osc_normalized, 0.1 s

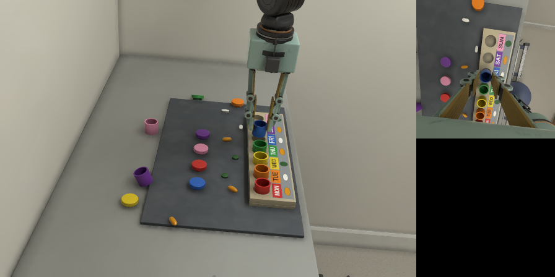R 645 -146 89, 1 0 -100, -83 -55 -1, 36. Base. Camera 103 904 766, 47 -70 -54, -80 -59 7

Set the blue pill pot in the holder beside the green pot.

[0.000, 0.001, -0.012, 0.000, 0.000, 0.000, 0.68, 0.000, 0.000, 0.000]
